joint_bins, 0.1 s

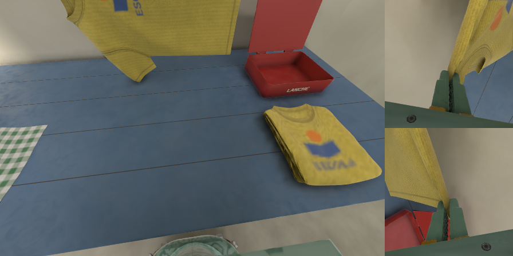R joints 139 28 -84 70 -134 98 -79, 736 -195 351, 74 1 -67, 67 1 74, 5. L joints 142 36 -88 72 108 -94 -24, 733 258 354, 75 0 -66, -66 -1 -75, 3. Torso joints 134. Base. Head -7 54. Camera 241 -9 352, 58 -7 -81, -12 -99 0

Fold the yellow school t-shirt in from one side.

128 132 127 138 129 133 131 16 128 133 126 138 133 124 135 1 128 128 128 128 128 128
